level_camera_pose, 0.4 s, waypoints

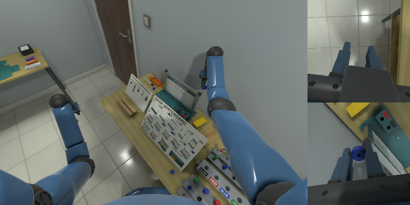R 331 591 598, 9 99 -5, -99 8 -13, 27. L -489 678 448, -24 92 30, 88 7 47, 32. Base. Head 0 52. Camera 918, 0 78 62, 100 0 0
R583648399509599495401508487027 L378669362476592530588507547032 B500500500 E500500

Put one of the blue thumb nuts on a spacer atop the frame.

R581652402500600498402500482018
